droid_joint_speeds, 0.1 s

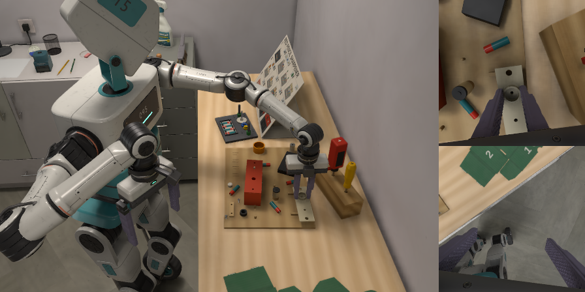R joints 125 69 -91 119 -62 111 -104, 330 -310 301, 0 0 -100, -36 -93 0, 128. L joints 89 8 -107 37 -77 79 139, 631 144 45, 0 0 -100, 93 36 0, 31. Torso joints 393. Base. Camera 722 -875 1094, -27 72 -64, 94 34 -3

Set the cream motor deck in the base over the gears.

[0.00, 0.00, 0.00, 0.00, 0.00, 0.00, 0.00, 0.00, 0.28, 0.38, 0.03, 0.72, -0.02, 0.08, -0.17, 0.84, 0.000, 0.000, 0.000, 0.00]
